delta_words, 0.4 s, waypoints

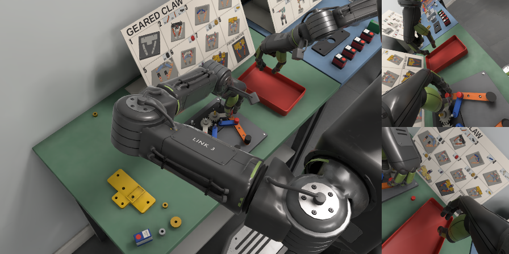R 240 838 802, 0 100 -1, -86 1 50, 22, tips 15 28 124, 23 66 126, 6 65 125, -10 40 66, -21 39 60. L 120 867 660, -5 99 -10, -58 -11 -81, 6, tips 15 -34 125, 24 -54 125, 6 -56 125, -10 -43 56, -22 -41 51. Base. Camera 915, 0 82 57, 100 0 0

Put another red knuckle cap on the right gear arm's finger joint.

R right 0 open 1t500499500i501500500m500500500r500500500l500500500 L down 3 close 6t500491497i499503499m500506497r500501500l500500500 B500500500
